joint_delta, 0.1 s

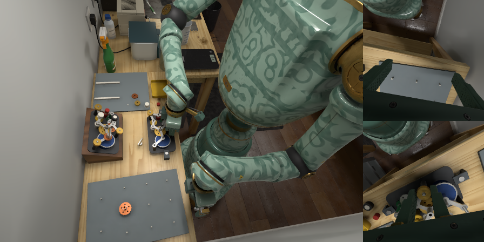R joints 52 8 -93 90 79 -98 135, 318 28 72, 1 1 -100, 33 95 1, 26. L joints -7 7 2 118 61 -140 51, 298 278 92, 0 1 -100, 9 100 1, 110. Torso joints 461. Base. Camera 449 394 731, -22 -50 -84, -97 23 12

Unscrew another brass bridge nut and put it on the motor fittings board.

R499500500500499501500487
